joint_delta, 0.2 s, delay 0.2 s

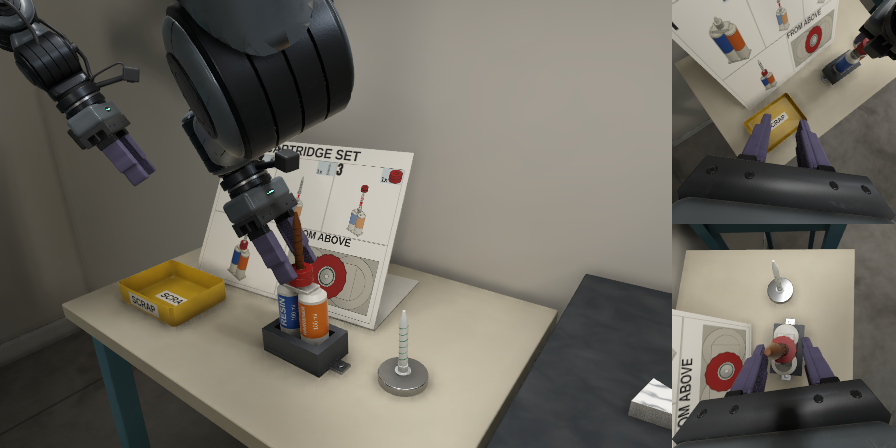R joints 26 -8 -67 60 7 -100 -50, 409 20 947, 11 -48 -87, -97 -24 0, 48. L joints -5 77 -32 117 -33 -13 -122, 371 329 1051, 35 -35 -87, -70 -71 0, 36. Torso joints 677. Base. Camera -12 -398 1234, 73 59 -36, 62 -79 -4

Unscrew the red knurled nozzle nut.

R504473529441525502534460 L500500500500500501500500
